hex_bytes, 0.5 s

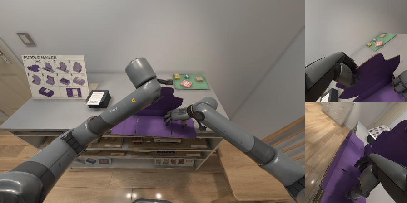R 129 562 373, 0 99 11, -96 -3 28, 75, tips 17 1 124, 28 92 125, 6 93 124, -17 92 121. L -3 361 434, 5 99 14, -7 15 -99, 0, tips 18 -45 120, 25 -60 123, 6 -59 124, -14 -60 122. Base. Camera 1450, 0 71 70, 100 0 0

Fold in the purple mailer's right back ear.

71591982C82A7716A936D800800800800800800800800800800800800800800800800800800FE980080080080080080080080C7FF800800800800800800
